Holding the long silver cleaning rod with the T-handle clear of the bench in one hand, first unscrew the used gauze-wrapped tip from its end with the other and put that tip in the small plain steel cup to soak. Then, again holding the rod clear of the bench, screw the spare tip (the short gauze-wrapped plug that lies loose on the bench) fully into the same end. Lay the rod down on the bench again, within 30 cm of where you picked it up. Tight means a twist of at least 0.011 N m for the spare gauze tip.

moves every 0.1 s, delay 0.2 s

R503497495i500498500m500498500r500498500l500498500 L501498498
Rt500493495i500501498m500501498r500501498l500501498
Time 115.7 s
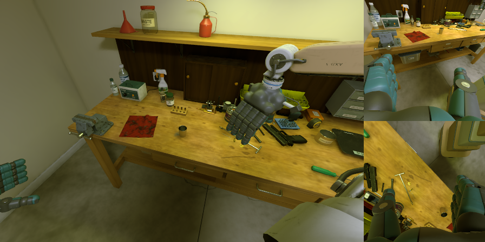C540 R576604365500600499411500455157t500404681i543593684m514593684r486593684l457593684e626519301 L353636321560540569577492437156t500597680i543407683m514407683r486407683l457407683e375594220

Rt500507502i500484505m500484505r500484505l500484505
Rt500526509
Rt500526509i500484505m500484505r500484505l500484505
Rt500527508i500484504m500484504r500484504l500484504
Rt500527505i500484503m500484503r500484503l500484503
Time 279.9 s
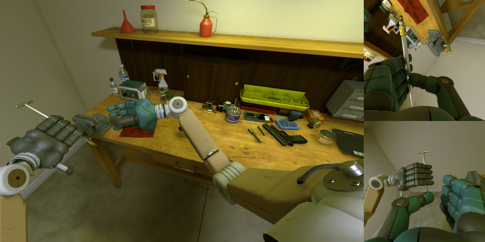C540 R433597360402511483489541591022t500511666i543558684m514558684r486558684l457558684e541614306 L384607354482534592433564463000t500477654i543457685m514457685r486457685l457457685e420624223

R490490499487499491500 L490493494498504528500
R490490499487500491500 L490493494498504528500
R491490499487501491500 L491492494498503527500
R491489499487501491500 L492492494497502527500
R492490499488501491500 L492492494497502527500
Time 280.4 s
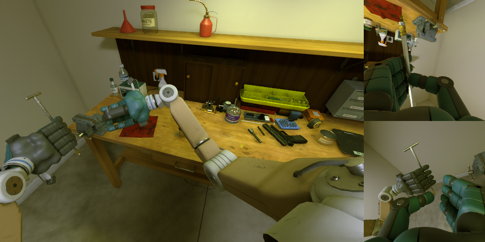C540 R425592360406523476497567574022t500511666i543558684m514558684r486558684l457558684e534607313 L377603352474524594406514471000t500477654i543457685m514457685r486457685l457457685e419624219

R492490499488501490500 L492493493496502527500
R493490499488502490500 L493493493496502528500
R493490498488502490500 L494492493496502528500
R494491498488503490500 L494493493496501527500
R494489498489504490500 L494493493496500527500
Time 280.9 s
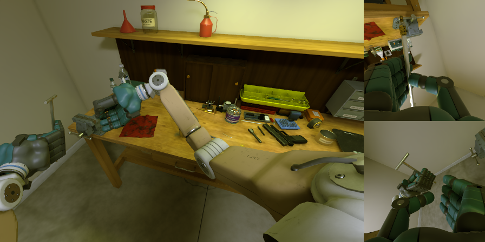C540 R421588360410532471510581557022t500511666i543558684m514558684r486558684l457558684e527599319 L372600349469516594409468475000t500477654i543457685m514457685r486457685l457457685e419625215

R494490498489504489500 L495493493495500527500
R494490498489504489500 L496493493495500527500
R495490499490504490500 L496493493495500526500
R497491498491505490500 L497494493495499525500
R497491498492505491500 L498494494496499521500
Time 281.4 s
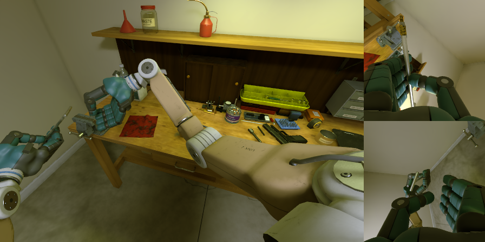C540 R416583360416543468533588534022t500511666i543558684m514558684r486558684l457558684e520591323 L368597345464505593442421482000t500477654i543457685m514457685r486457685l457457685e419626211

R498492498492504492500 L500495495497499517500
R499493499493503493500 L501496497499500509500
R500494499495503495500 L501497499500500503500
R501496499498502497500
L502498499
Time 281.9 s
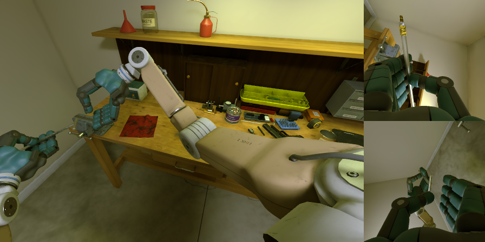C540 R413579361421551466549586516022t500511666i543558684m514558684r486558684l457558684e515583328 L366594344462498593473404487000t500477654i543457685m514457685r486457685l457457685e419625210

R502498499500500500500
hold
hold
hold
L502498500
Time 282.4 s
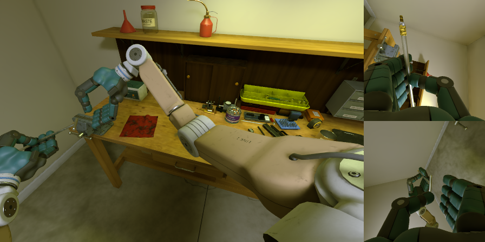C540 R413579361422553467552585513022t500511666i543558684m514558684r486558684l457558684e514582328 L365594344462498593474404487000t500477654i543457685m514457685r486457685l457457685e419625210

R503498499
hold
hold
hold
R495502497
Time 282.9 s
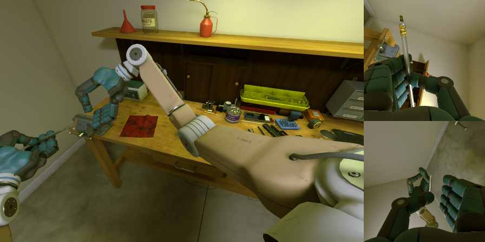C541 R413579361422553467552585513022t500511666i543558684m514558684r486558684l457558684e514582328 L366594344462498593474404487000t500477654i543457685m514457685r486457685l457457685e419625210

R487507495
R480509492499500501500
R476509490
R475509488
R477507488500500500500
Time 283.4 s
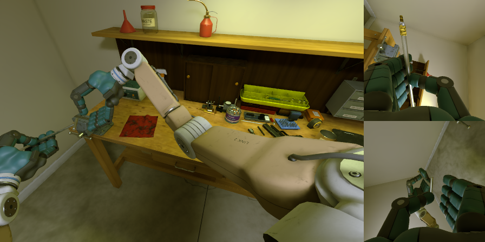C540 R408582358422552466551585513022t500511666i543558684m514558684r486558684l457558684e511582324 L366595343462498593474404487000t500477654i543457685m514457685r486457685l457457685e419626208

R482504490
R486503492 L503497500
R490503494
R491502494
R492502494
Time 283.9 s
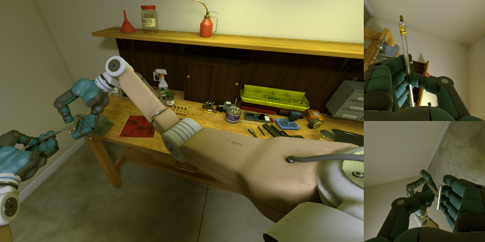C540 R396586355422552465551585513022t500511666i543558684m514558684r486558684l457558684e503579322 L366594344462498593474404487000t500477654i543457685m514457685r486457685l457457685e420625210

R492503494
R496501496
hold
hold
hold
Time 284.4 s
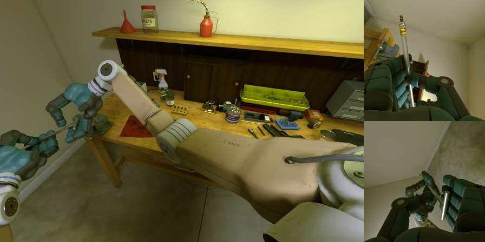C540 R390589353422552465551585513022t500511666i543558684m514558684r486558684l457558684e500578321 L366594344462498593474404487000t500477654i543457685m514457685r486457685l457457685e420625210

Rt500508493i500492500m500492500r500492500l500492500
Rt500509492
Rt500509492i500492500m500492500r500492500l500492500
Rt500508492i500493500m500493500r500493500l500493500
Rt500506493i500493500m500493500r500493500l500493500
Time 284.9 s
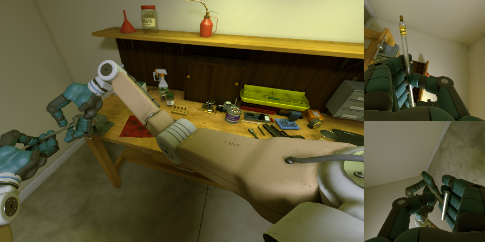C540 R390588353422552466551585513016t500513664i543555684m514555684r486555684l457555684e500578320 L366594344462498593474404487000t500477654i543457685m514457685r486457685l457457685e420625210

Rt500508492i500494500m500494500r500494500l500494500 L502498499
Rt500508491i500494500m500494500r500494500l500494500
Rt500507491i500494500m500494500r500494500l500494500
Rt500507492i500494500m500494500r500494500l500494500 Li500509499m500509499r500509499l500509499
Rt500506492i500494500m500494500r500494500l500494500 Lt500496497
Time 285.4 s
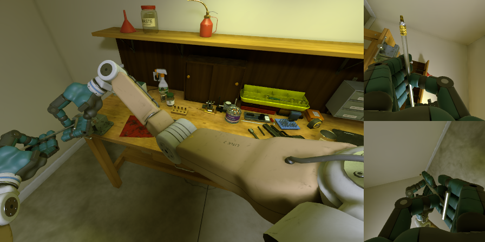C540 R390588353422552466551585513000t500523654i543545684m514545684r486545684l457545684e500578320 L366594344462498593474404487000t500477654i543457685m514457685r486457685l457457685e420625210

Rt500506492i500493500m500493500r500493500l500493500
Ri500493499m500493499r500493499l500493499
Rt500506493i500493499m500493499r500493499l500493499 Lt500508508i500489500m500489500r500489500l500489500
Ri500493499m500493499r500493499l500493499 Lt500514512
Lt500514512i500488500m500488500r500488500l500488500
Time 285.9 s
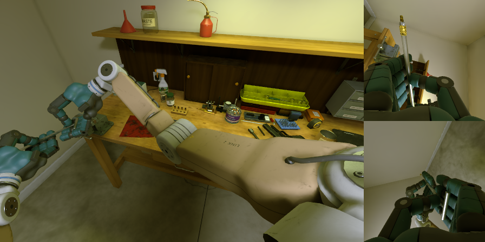C540 R390588353422552466551585513000t500523653i543541684m514541684r486541684l457541684e500579320 L366594344462498593474404487000t500477654i543458685m514458685r486458685l457458685e420625210

Lt500515512i500488500m500488500r500488500l500488500
Ri500495500m500495500r500495500l500495500 Lt500515511i500488500m500488500r500488500l500488500
Rt500505495 Lt500516510i500488499m500488499r500488499l500488499
Lt500516509i500488499m500488499r500488499l500488499
Ri500495500m500495500r500495500l500495500 Lt500515507i500492499m500492499r500492499l500492499
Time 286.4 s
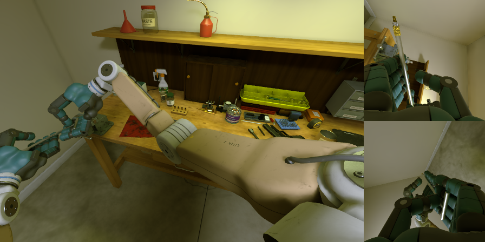C540 R390589353422552466551585513000t500523653i543538684m514538684r486538684l457538684e500579320 L366594344462498593474404487026t500492668i543441685m514441685r486441685l457441685e420625210

Ri500495500m500495500r500494500l500495500 Lt500514505i500499500m500499500r500499500l500499500
Ri500494499m500494499l500494499 Lt500513503i500508500m500508500r500508500l500508500
Lt500513503i500512501m500512501r500512501l500512501
Lt500513503i500512501m500512501r500512501l500512501
Lt500513503i500511501m500511501r500511501l500511501
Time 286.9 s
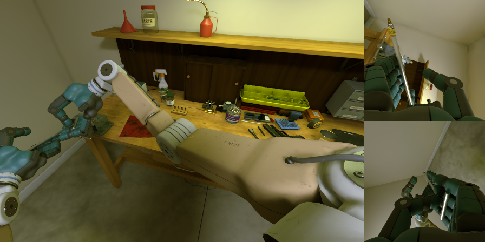C540 R390589353422552466551585513000t500523653i543537684m514537684r486537684l457537684e500578321 L366594344462498593474404487053t500511677i543432685m514432685r486432685l457432685e420625210

R504498500i500494499m500494499r500494499l500494499 L502499499t500513501i500509500m500509500r500509500l500509500
R510495504 L505505498t500512501i500504500m500504500r500504500l500504500
R519492510 L508511495i500497500m500497500r500497500l500497500
R531490516500501500500 L510516488i500489500m500489500r500489500l500489500
R541491517501502500500t500504496 L511516482i500488499m500488499r500488499l500488499
